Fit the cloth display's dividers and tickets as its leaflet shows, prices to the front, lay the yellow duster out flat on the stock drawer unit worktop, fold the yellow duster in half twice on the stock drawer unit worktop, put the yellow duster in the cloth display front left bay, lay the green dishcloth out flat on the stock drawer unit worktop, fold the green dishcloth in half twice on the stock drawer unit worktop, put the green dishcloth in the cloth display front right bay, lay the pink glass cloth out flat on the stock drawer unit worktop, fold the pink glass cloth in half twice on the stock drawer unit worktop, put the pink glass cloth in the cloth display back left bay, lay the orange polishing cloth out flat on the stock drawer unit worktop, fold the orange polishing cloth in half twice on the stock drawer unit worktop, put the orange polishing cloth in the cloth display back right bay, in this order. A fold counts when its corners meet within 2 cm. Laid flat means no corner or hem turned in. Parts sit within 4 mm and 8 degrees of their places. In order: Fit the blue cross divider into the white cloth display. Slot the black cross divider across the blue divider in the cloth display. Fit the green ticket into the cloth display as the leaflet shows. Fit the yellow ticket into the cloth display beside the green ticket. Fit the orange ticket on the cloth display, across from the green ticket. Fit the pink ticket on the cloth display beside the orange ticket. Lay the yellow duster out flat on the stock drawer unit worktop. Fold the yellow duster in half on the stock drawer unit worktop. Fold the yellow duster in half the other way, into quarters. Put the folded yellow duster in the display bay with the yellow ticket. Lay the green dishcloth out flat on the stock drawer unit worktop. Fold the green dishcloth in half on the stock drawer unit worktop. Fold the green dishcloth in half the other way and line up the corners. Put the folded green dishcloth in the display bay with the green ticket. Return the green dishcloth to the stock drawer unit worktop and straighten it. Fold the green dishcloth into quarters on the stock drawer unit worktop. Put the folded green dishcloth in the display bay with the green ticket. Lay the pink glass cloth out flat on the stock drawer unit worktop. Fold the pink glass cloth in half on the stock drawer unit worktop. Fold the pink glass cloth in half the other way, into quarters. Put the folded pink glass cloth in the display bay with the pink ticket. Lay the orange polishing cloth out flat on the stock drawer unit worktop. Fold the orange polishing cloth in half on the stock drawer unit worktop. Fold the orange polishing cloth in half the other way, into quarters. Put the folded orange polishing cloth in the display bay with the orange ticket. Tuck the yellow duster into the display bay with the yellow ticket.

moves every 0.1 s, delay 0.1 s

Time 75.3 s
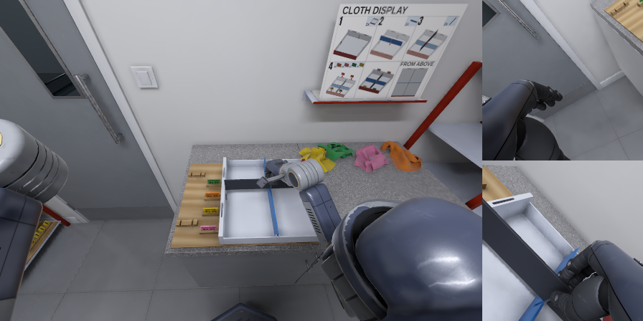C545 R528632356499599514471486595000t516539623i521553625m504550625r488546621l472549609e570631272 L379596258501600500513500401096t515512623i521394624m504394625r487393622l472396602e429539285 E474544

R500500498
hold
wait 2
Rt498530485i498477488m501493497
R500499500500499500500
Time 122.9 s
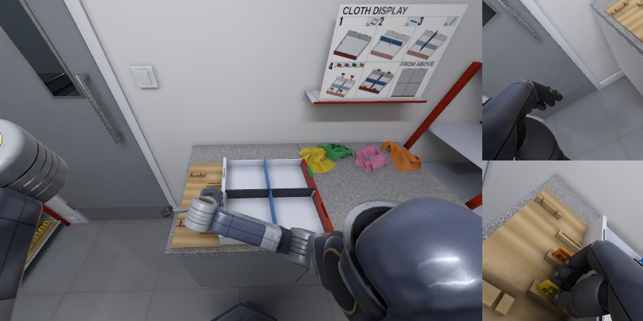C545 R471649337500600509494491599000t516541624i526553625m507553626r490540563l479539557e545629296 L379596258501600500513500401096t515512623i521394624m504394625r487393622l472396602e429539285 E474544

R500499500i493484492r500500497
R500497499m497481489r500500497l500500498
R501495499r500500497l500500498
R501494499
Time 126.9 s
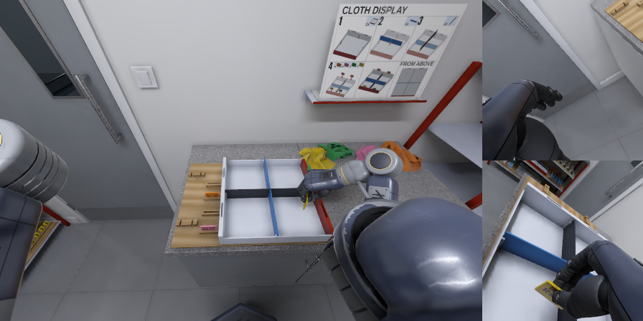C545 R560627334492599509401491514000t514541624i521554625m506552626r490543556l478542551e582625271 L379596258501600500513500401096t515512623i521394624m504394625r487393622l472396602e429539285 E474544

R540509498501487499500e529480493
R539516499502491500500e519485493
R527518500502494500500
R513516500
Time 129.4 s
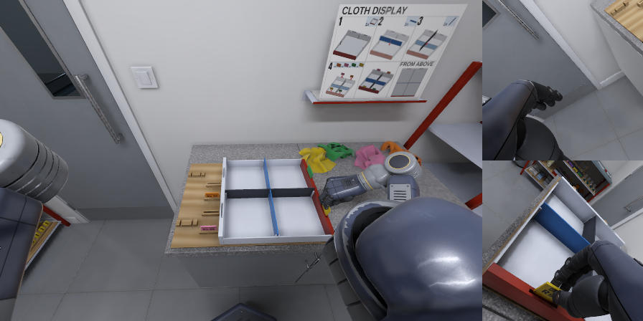C545 R576636335491599510400491499000t513540625i524553625m507553626r490543556l478542551e589620268 L379596258501600500513500401096t515512623i521394624m504394625r487393622l472396602e429539285 E474544

hold
R500499499500501500500
hold
hold
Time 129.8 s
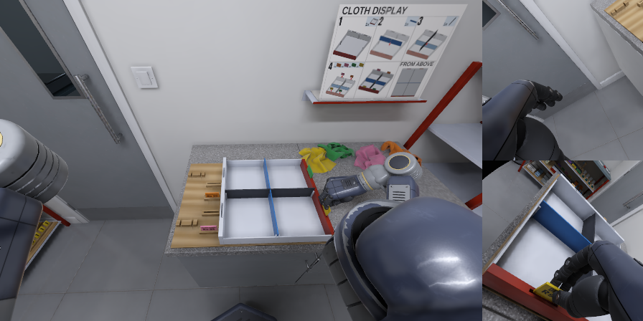C545 R576636335492599510400492501000t513540625i524553625m507553626r490543556l478542551e589621268 L379596258501600500513500401096t515512623i521394624m504394625r487393622l472396602e429539285 E474544

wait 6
Rt504536480i496487494m497479486
R500500499499500500500
R500501499498500500500
R500502498498500500500
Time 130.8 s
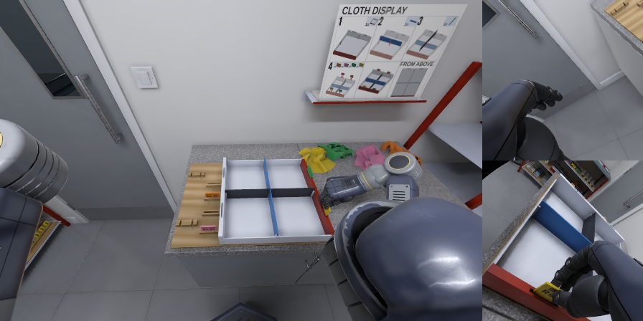C545 R576637335492599508400492501000t514541624i523553625m507553626r490543556l478542551e589620269 L379596258501600500513500401096t515512623i521394624m504394625r487393622l472396602e429539285 E474544

R500501498498500500500
R500500498498500500500
R500500498
R500500498499500500500e503497499
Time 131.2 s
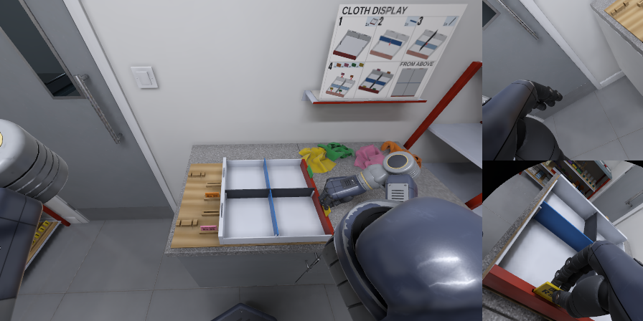C545 R576637334492600506400492502000t514541624i523553625m507553626r490543556l478542551e589620269 L379596258501600500513500401096t515512623i521394624m504394625r487393622l472396602e429539285 E474544

R500500498e504497499
hold
R499499498500500500500
hold
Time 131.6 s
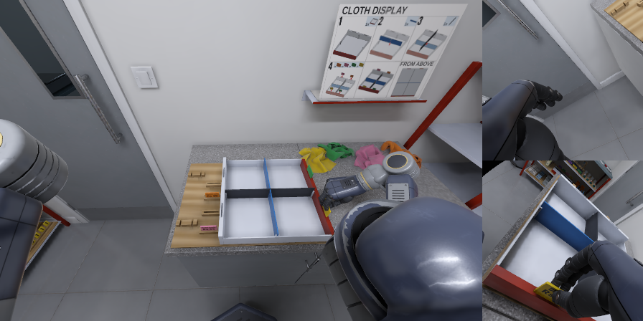C545 R576637334492600505400492502000t514541624i523553625m507553626r490543556l478542551e590619269 L379596258501600500513500401096t515512623i521394624m504394625r487393622l472396602e428539285 E474544

hold
R500500499t505536481i497486493m497478486
R500500499500499500500
R500501499
R500501499499499500500
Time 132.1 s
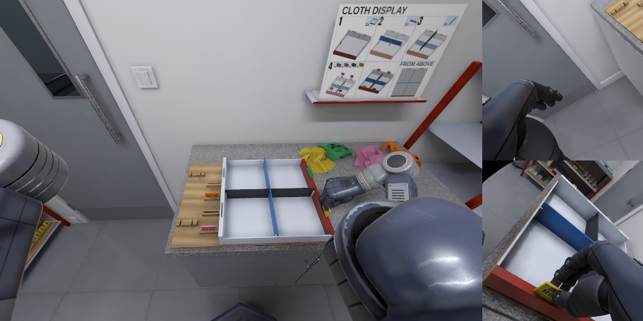C545 R576637334492600505400492501000t514541625i524553625m507553626r490543556l478542551e590619269 L379596258501600500513500401096t515512623i521394624m504394625r487393622l472396602e429539285 E474544

R500502499
R500503499499500500500
R500504499499500500500
R500499498500500500500
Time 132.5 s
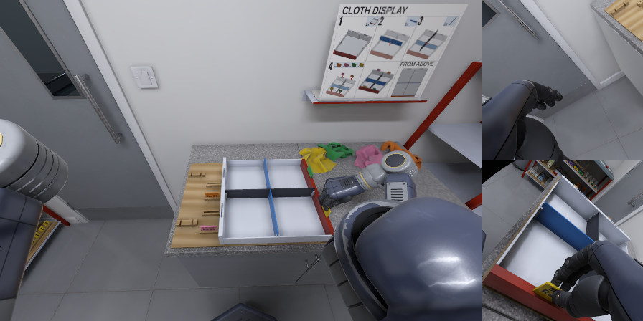C545 R576638335492600503400492501000t514541625i524553625m507553626r490543556l478542551e591619269 L379596258501600500513500401096t515512623i521394624m504394625r487393622l472396602e429539285 E474544

hold
hold
hold
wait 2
R501499498
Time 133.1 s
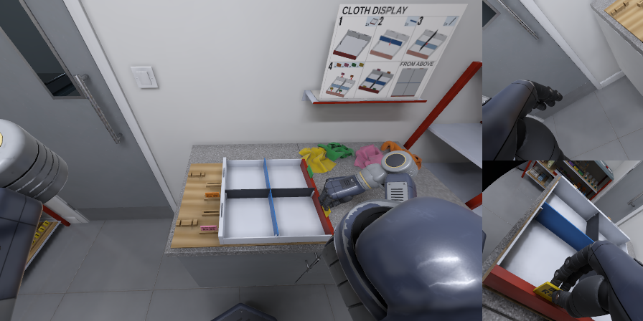C545 R576638334492600504400492501000t514540625i524553625m507553626r490543556l478542551e590619269 L379596258501600500513500401096t515512623i521394624m504394625r487393622l472396602e429539285 E474544

hold
hold
R500499499
hold
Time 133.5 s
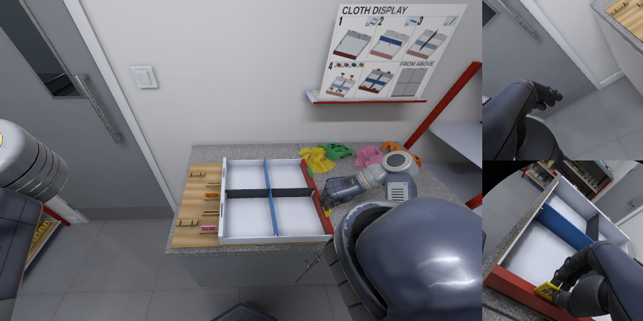C545 R576637334492600504400492501000t514540625i524553625m507553626r490543556l478542551e590619269 L379596258501600500513500401096t515512623i521394624m504394625r487393622l472396602e429539285 E474544

hold
hold
R500497500
R500496502501500499500t506536481
R499496506503500499500
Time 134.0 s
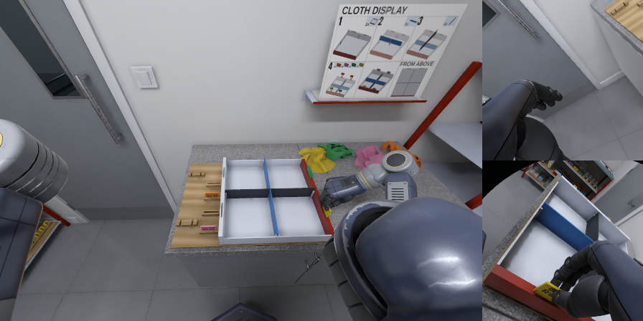C545 R576637334492600504400492501000t514540625i524553625m507553626r490543556l478542551e591619270 L379596258501600500513500401096t515512623i521394624m504394625r487393622l472396602e429539285 E474544

R498497511505499500500
R498498514505499500500
R498499514504499499500e505495507
R499499509
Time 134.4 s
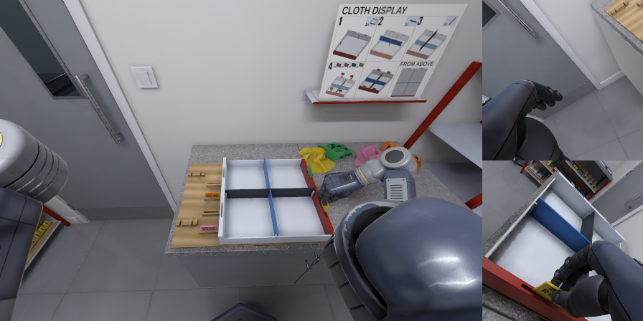C545 R576636340493599510400493499000t515540625i524553625m507553626r490543556l478542551e592617273 L379596258501600500513500401096t515512623i521394624m504394625r487393622l472396602e429539285 E474544

hold
R500499499501500500500
hold
B499500500
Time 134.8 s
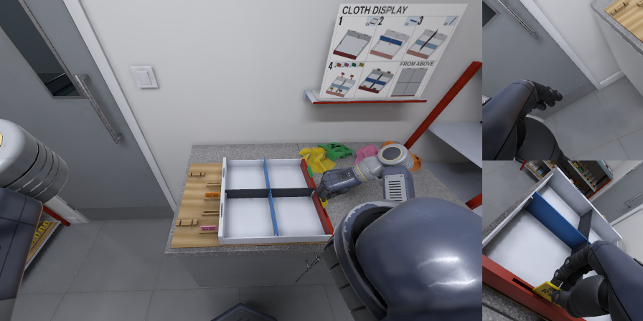C545 R576636342493599511400493498000t515540625i524553625m507553626r490543556l478542551e592617273 L379596258501600500513500401096t515512623i521394624m504394625r487393622l472396602e429539285 E474544

B493503500
B484508500
B480510500
B486506500
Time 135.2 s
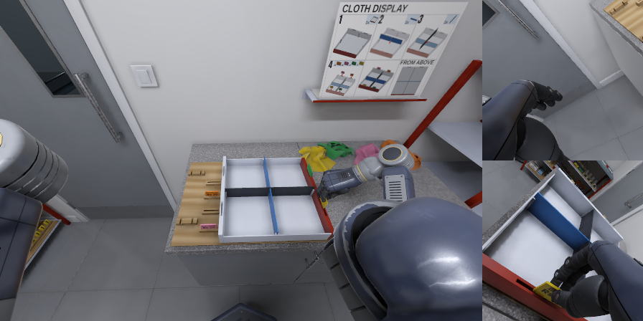C545 R576636341493599511400493499000t515540625i524553625m507553626r490543556l478542551e592617269 L379596258501600499512499401096t515512623i521394624m504394625r487393622l472396602e428539282 E474544

hold
hold
hold
hold
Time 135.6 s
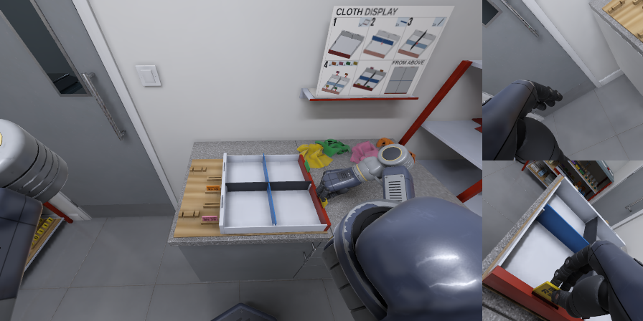C544 R576635343493599512400493498000t515540625i525553625m507553626r490543556l478542551e592617275 L379596259501600500513500401096t515512623i521394624m504394625r487393622l472396602e428539287 E474544

hold
hold
hold
hold
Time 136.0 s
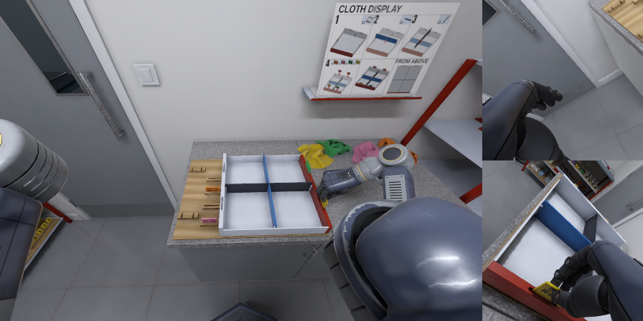C545 R576636342493599511400493499000t515540625i524553625m507553626r490543556l478542551e592617273 L379596258501600500513500401096t515512623i521394624m504394625r487393622l472396602e428539285 E474544

hold
L500500500
R500500498
R501500497500499500500
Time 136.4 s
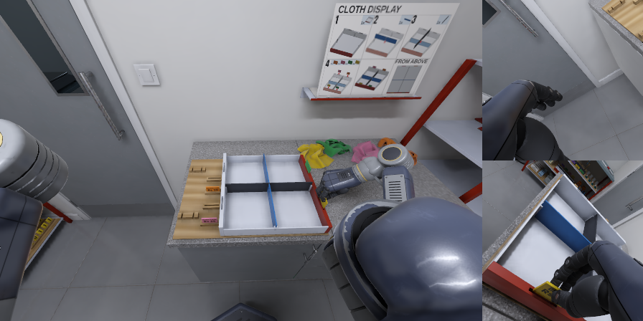C545 R576636342493599511400493498000t515540625i524553625m507553626r490543556l478542551e592617273 L379596258501600499513499401096t515512623i521394624m504394625r487393622l472396602e429539285 E474544

R501501497
R500502498
R499502498
R499502498
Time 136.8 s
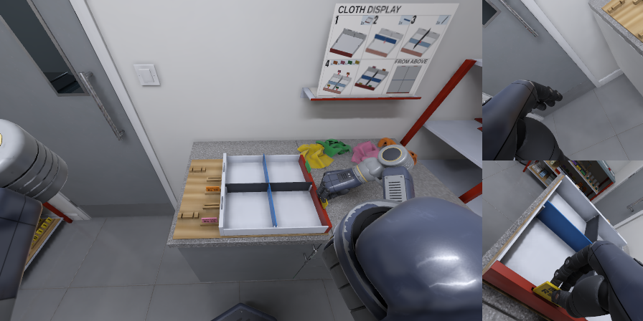C545 R576637342493599511400493498000t515540625i524553625m507553626r490543556l478542551e592617273 L379596258501600500513500401096t515512623i521394624m504394625r487393622l472396602e428539285 E474544

hold
R500501498
hold
hold
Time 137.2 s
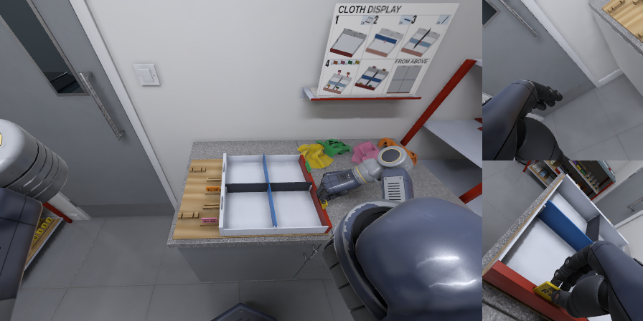C545 R576638341493599511400493498000t515540625i525553625m507553626r490543556l478542551e592617272 L379596258501600500513500401096t515512623i521394624m504394625r487393622l472396602e428539285 E474544

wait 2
R500499498
R500500498
R500501499498500500500
R500502500497500500500
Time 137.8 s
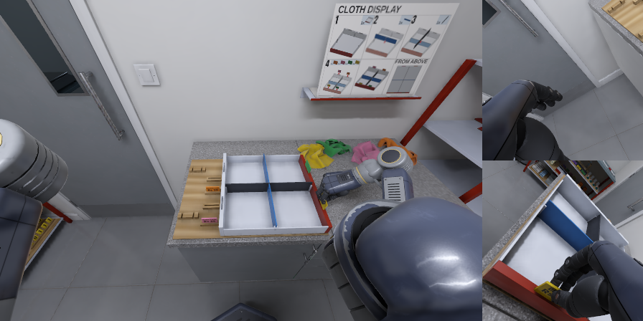C545 R576638341493599511400493498000t515540625i525553625m507553626r490543556l478542551e592618272 L379596258501600500513500401096t515512623i521394624m504394625r487393622l472396602e429539285 E474544

R499502500497500500500
R499502500497500500500
R500502500497500500500
R500502500497500500500
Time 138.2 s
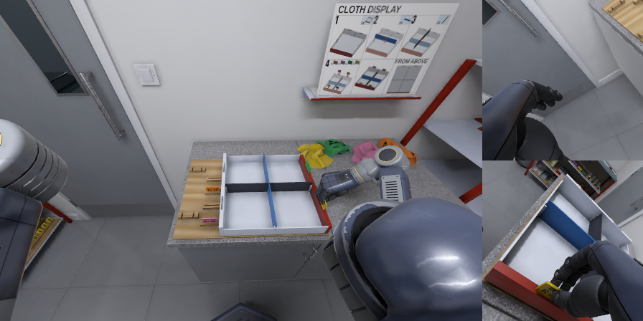C545 R576639341493600506400493498000t515540625i525553625m507553626r490543556l478542551e592617274 L379596258501600500513500401096t515512623i521394624m504394625r487393622l472396602e428539285 E474544

R500501500497500499500
R500501500497500499500
R500502500498500500500
hold
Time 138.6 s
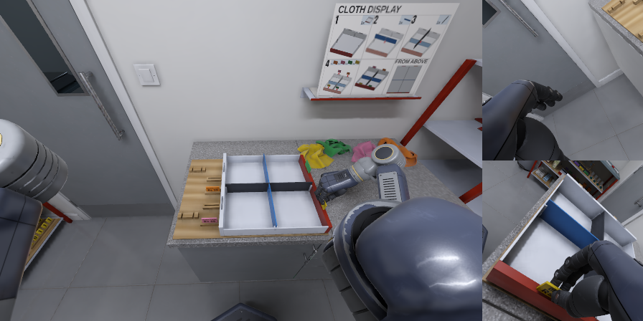C545 R576640342494600501400494498000t515540625i525553625m507553626r490543556l478542551e593616276 L379596258501600500513500401096t515512623i521394624m504394625r487393622l472396602e428539285 E474544

R500501499499500500500t506536481i495485493
R500502499
R500503499
Ri500483492
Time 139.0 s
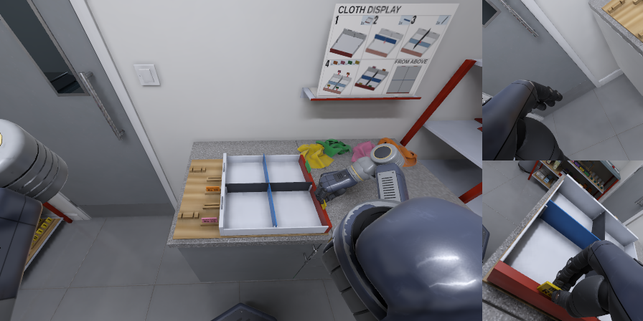C545 R576640342494600500400494498000t514541625i519553624m507553626r490543556l478542551e593615277 L379596258501600500513500401096t515512623i521394624m504394625r487393622l472396602e429539285 E474544

R500499500
hold
R500500499
hold
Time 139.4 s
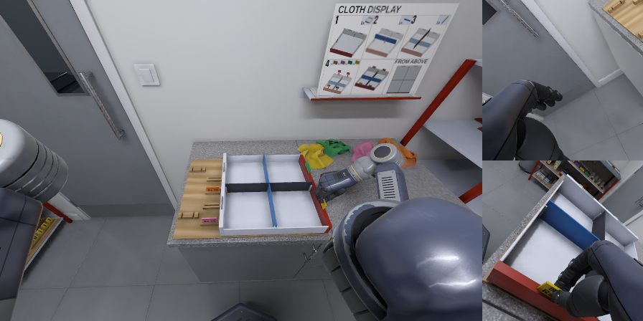C545 R576640342494600500400494498000t514540625i518553624m507553626r490543556l478542551e593615277 L379596258501600500513500401096t515512623i521394624m504394625r487393622l472396602e429539285 E474544

R500500499
hold
Rt503523490i502488494m498486492
Rt500504499i501498500m500497499
Rt500499500i499502500m499501500
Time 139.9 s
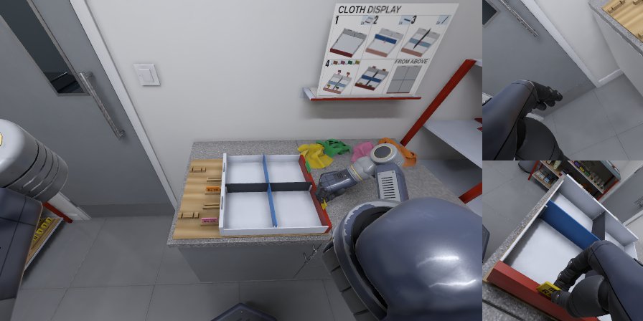C545 R576640342494600500400494498000t515539625i521552624m509553626r490543556l478542551e593615277 L379596258501600500513500401096t515512623i521394624m504394625r487393622l472396602e429539285 E474544

Rt499499499i498503500m498502500
Rt500498500i499504500m500503500
Rt500494499i499507500m500507499r500499501l500499501
Rt500490500i501510501m500509500r500499502l500499504
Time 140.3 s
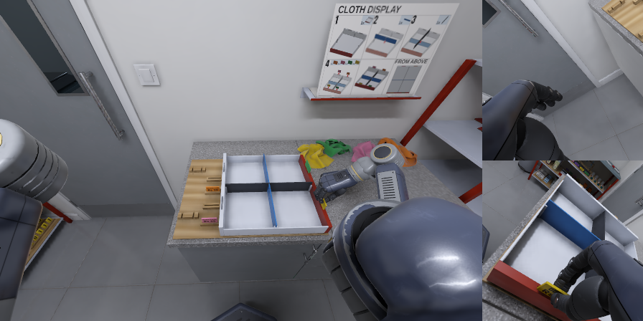C545 R576640342494600500400494498007t514536625i519557624m507558626r490543556l478541551e593615276 L379596258501600500513500401096t515512623i521394624m504394625r487393622l472396602e428539285 E474544

Rt501493500i502508501m500507500r500498506l500499503
Ri503503501m500503500r500499504l501499506
Ri502501500r500498506
Ri502500500r500499505l501499504
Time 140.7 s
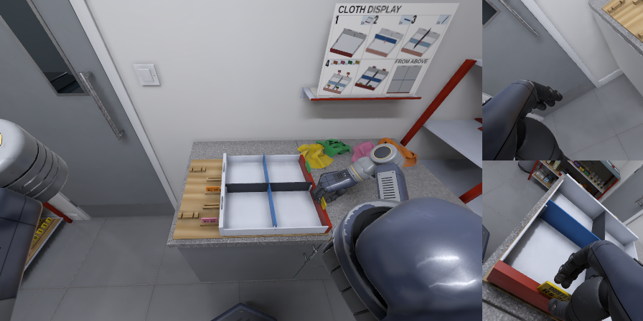C545 R576640342494600500400494498020t515529625i522564625m507564626r490541562l479540557e593615276 L379596258501600500513500401096t515512623i521394624m504394625r487393622l472396602e428539285 E474544

R500498499i502500500r500499503l500500502
Rr500500502l500500501
Ri501500500
hold
hold
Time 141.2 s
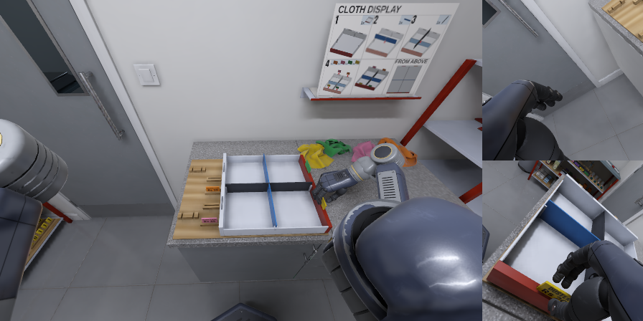C545 R576640342494600500400494498020t515529625i524564625m507564626r490540566l479539559e593615277 L379596258501600500513500401096t515512623i521394624m504394625r487393622l472396602e428539285 E474544

R499489499
R498478499500501500500
R489475501500504501500
R478478504500508502500
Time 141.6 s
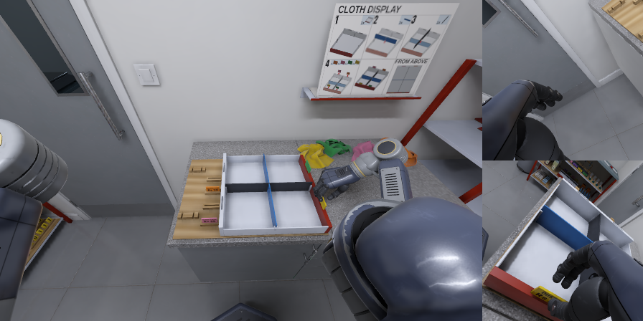C545 R574633342493600500400493501020t515529625i524564625m507564626r490540566l479539559e594614278 L379596258501600500513500401096t515512623i521394624m504394625r487393622l472396602e428539285 E474544

R468486507500512502500
R462494508501515501500
R460499507501517501500e484515495
R460500506500517501500
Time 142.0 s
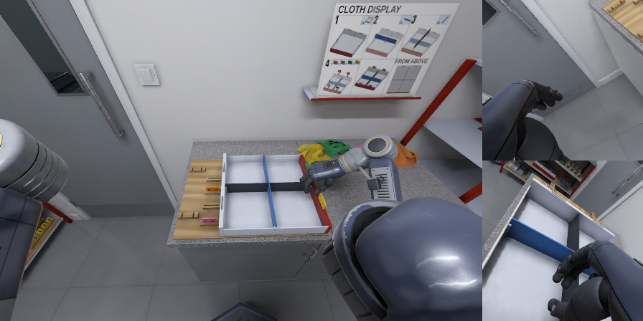C545 R561629346492600502402492519020t515529625i524564625m507564626r490540566l479539559e590618278 L379596258501600500513500401096t515512623i521394624m504394625r487393622l472396602e429539285 E474544

R461500506500517500500
R460500505500517500500
R461500506501517500500
R461500506501517500500
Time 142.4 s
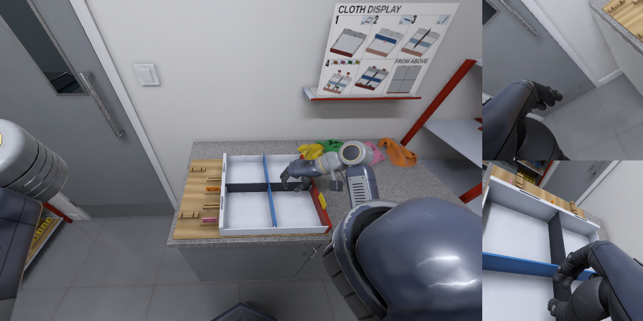C545 R543630349492600503410492544020t515529625i524564625m507564626r490540566l479539559e582624277 L379596258501600500513500401096t515512623i521394624m504394625r487393622l472396602e429539285 E474544

R461500506501517500500
R460501506500517501500
R461501506500517501500
R461500506501517500500e489503510
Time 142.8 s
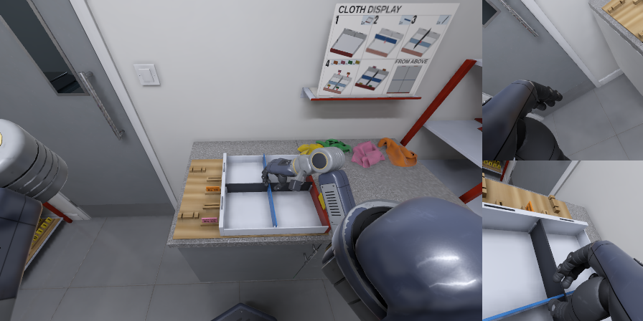C545 R524630352493600505427492568020t515529625i524564625m507564626r490540566l479539559e573629279 L379596258501600500513500401096t515512623i521394624m504394625r487393622l472396602e429539285 E474544

R461500506501517500500e490500514
R462501507501517500500
R462501506500517500500
R462500506500517500500
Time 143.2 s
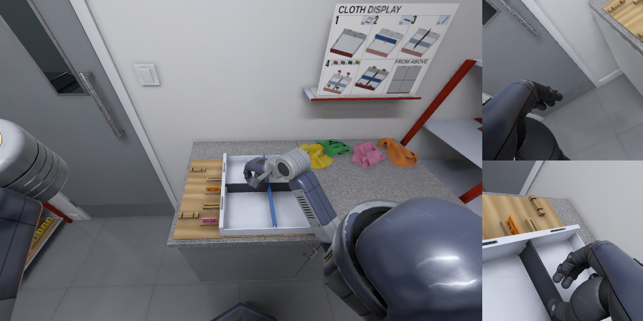C545 R509631355495600507444492582020t515529625i524564625m507564626r490540566l479539559e569629284 L379596258501600500513500401096t515512623i521394624m504394625r487393622l472396602e429539285 E474544

R462500506500517500500
R462501506501517500500
R462501506501517500500
R461501506501517501500
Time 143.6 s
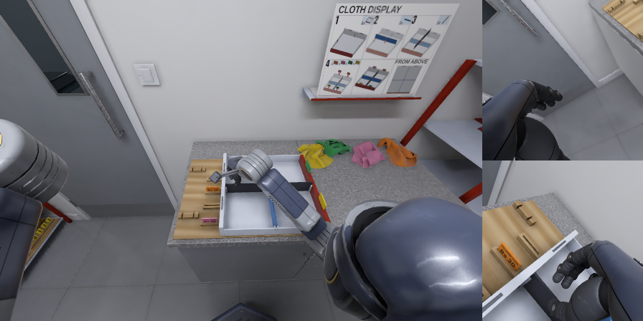C545 R490631358498600508469492595020t515529625i524564625m507564626r490540566l479539559e558625300 L379596258501600500513500401096t515512623i521394624m504394625r487393622l472396602e429539285 E474544

R460503506501516501500e469486532
R460507506500514500500e468485527
R465514506500512500500e470490516
R473521504500509501500e477496506
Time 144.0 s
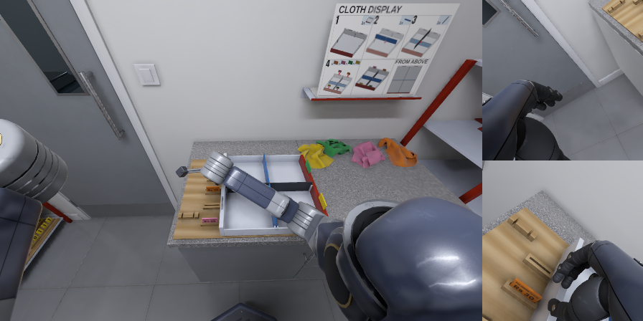C545 R473635361500600508491492599020t515529625i524564625m507564626r490540566l479539559e545620311 L379596258501600500513500401096t515512623i521394624m504394625r487393622l472396602e429539285 E474544

R485522502
R496519500
R501512499
hold
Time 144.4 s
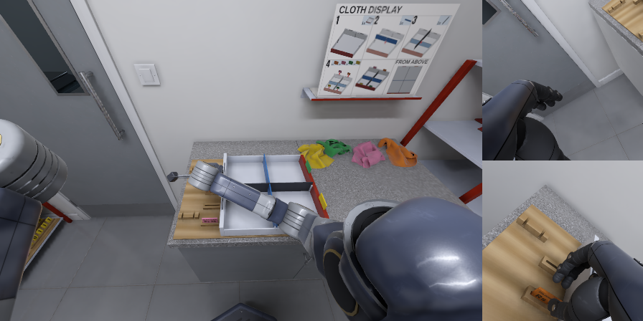C545 R469643362499600508494492599020t515529625i524564625m507564626r490540566l479539559e542621310 L379596258501600500513500401096t515512623i521394624m504394625r487393622l472396602e429539285 E474544

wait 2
R501499499
hold
R502499499
R502499499
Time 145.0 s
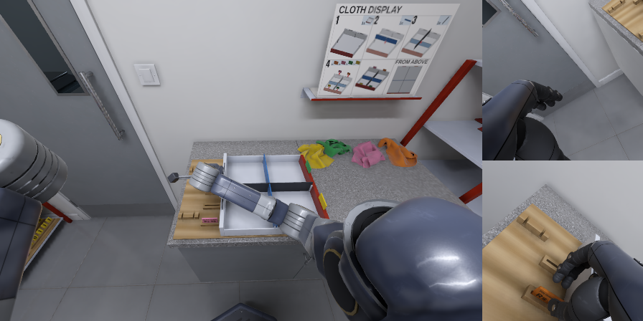C545 R469643362499600508494492599020t515529625i524564625m507564626r490540566l479539559e543621310 L379596258501600500513500401096t515512623i521394624m504394625r487393622l472396602e429539285 E474544

R502499499
hold
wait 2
R500500500
R501502500
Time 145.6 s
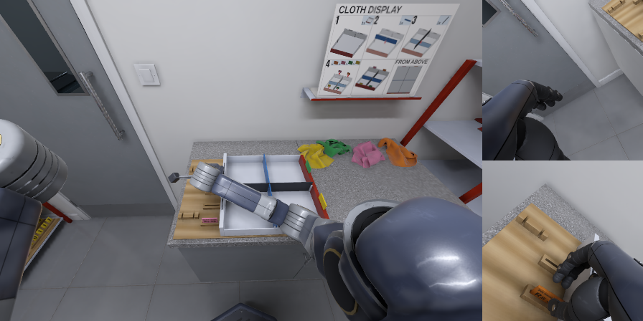C545 R469643362499600508494492599020t515529625i524564625m507564626r490540566l479539559e543621309 L379596258501600500513500401096t515512623i521394624m504394625r487393622l472396602e429539285 E474544

R501503499t500501500
R501505499
R501505499
R501505499
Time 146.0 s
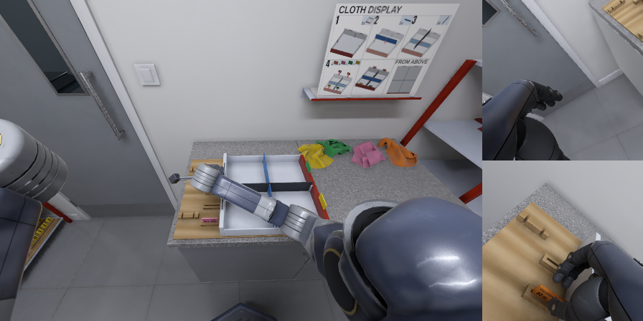C545 R470645362499600508494492599020t515529625i524564625m507564626r490540566l479539559e543622308 L379596258501600500513500401096t515512623i521394624m504394625r487393622l472396602e429539285 E474544

R501505500
R501505500i500499500m499499500
R501505499
R501505499
